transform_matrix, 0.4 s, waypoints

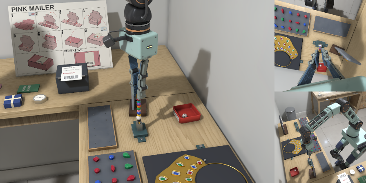R 597 58 154, -1 0 -100, -36 93 0, 12. Base. Camera 404 -637 594, 22 82 -52, 96 -27 -2
matrix: -0.932 -0.363 -0.006 0.597 -0.363 0.932 0.000 0.058 0.005 0.002 -1.000 0.154; gripper: 0.012
base: 0.000 0.000 0.000

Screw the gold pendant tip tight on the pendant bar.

matrix: -0.900 -0.436 -0.003 0.597 -0.436 0.900 -0.002 0.057 0.004 0.000 -1.000 0.153; gripper: 0.030
